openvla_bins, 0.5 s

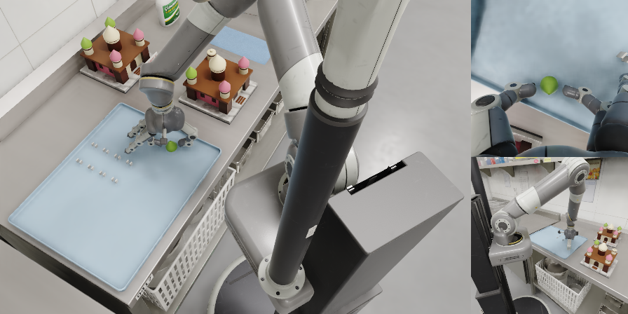R -201 -39 1246, -1 56 83, -100 1 -2, 46, tips 0 -36 158, 30 124 157, 0 33 160, -30 124 157. Base. Camera 1031, 1 -56 -83

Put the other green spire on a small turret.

128 133 135 128 128 128 60 128 132 129 128 128 128 128 121 129 128 128 128 128 128 128
